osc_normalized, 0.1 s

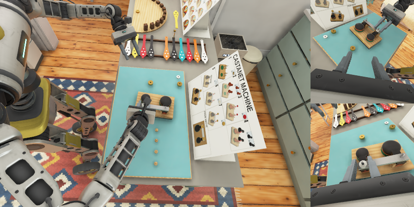R 452 -102 92, 30 76 -58, 93 -36 1, 29. L 446 146 150, 28 -77 -57, -94 -34 0, 54. Base. Camera 367 -435 745, 18 44 -88, 97 -24 8

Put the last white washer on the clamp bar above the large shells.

[0.000, 0.000, 0.043, 0.000, 0.000, 0.000, 0.38, 0.000, 0.000, 0.000, 0.000, 0.000, 0.000, 0.02, 0.000, 0.000, 0.000]
